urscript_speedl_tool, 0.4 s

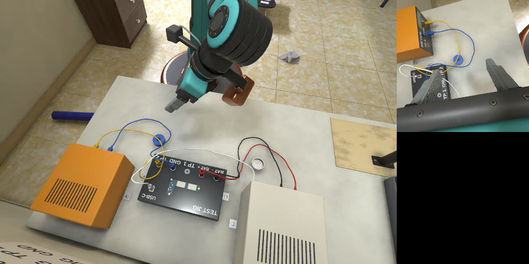R -61 375 325, -56 81 13, 23 0 97, 80. Camera 607, -1 87 49, 100 1 0

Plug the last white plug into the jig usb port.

speedl(in_tool([0.001, 0.000, 0.002, 0.00, 0.00, 0.00]), a=5)
rq_move(70)
